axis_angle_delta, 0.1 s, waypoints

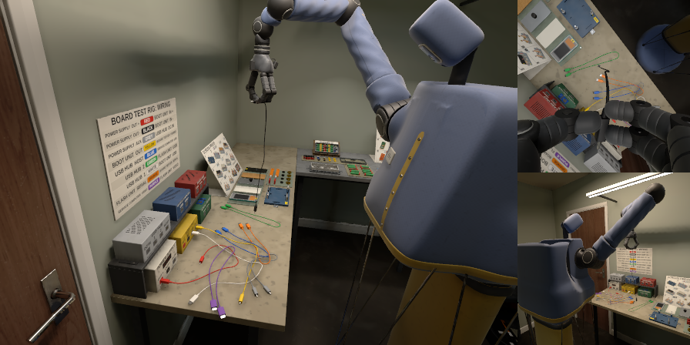R 588 -329 582, 1 -1 -100, -66 75 -1, 2, tips 0 -14 158, 15 10 159, -15 12 160. Base. Camera 532 771 739, 4 -92 -38, -100 -6 5

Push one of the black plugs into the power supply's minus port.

position: -3.2 8.8 -2.7; rotation: 0.06 0.02 1.00 9.6; gripper: 0.0; thumb: 0.0 1.6 -1.0; index: 0.0 -1.2 -0.7; middle: 0.0 -1.3 -0.7
base: 0.0 0.0 0.0
